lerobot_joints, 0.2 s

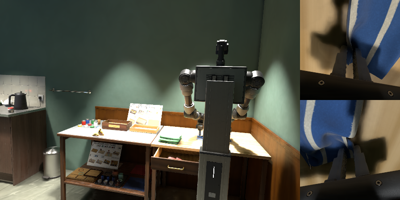R joints 32 -9 -15 44 9 -76 -105, 578 -130 815, 1 -5 -100, 91 40 -1, 15. L joints 26 -4 -13 55 -13 -81 -60, 549 138 815, 0 0 -100, -100 -5 0, 13. Torso joints 939. Base. Camera -1644 58 1423, 95 28 -12, 28 -96 3
{"right_j1.pos": 31.9, "right_j2.pos": -8.7, "right_j3.pos": -15.2, "right_j4.pos": 43.6, "right_j5.pos": 8.7, "right_j6.pos": -76.5, "right_j7.pos": -104.8, "right_grip.pos": 14, "left_j1.pos": 26.0, "left_j2.pos": -4.3, "left_j3.pos": -13.4, "left_j4.pos": 55.3, "left_j5.pos": -13.4, "left_j6.pos": -81.2, "left_j7.pos": -60.2, "left_grip.pos": 11, "t1.pos": 939.4, "forward.pos": 0.0, "left.pos": 0.0, "turn_left.pos": 0.0}

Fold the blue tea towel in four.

{"right_j1.pos": 32.1, "right_j2.pos": -8.8, "right_j3.pos": -15.1, "right_j4.pos": 42.7, "right_j5.pos": 8.6, "right_j6.pos": -75.8, "right_j7.pos": -104.7, "right_grip.pos": 11, "left_j1.pos": 26.3, "left_j2.pos": -4.3, "left_j3.pos": -13.4, "left_j4.pos": 54.3, "left_j5.pos": -13.3, "left_j6.pos": -80.6, "left_j7.pos": -60.3, "left_grip.pos": 9, "t1.pos": 939.0, "forward.pos": 0.0, "left.pos": 0.0, "turn_left.pos": 0.0}
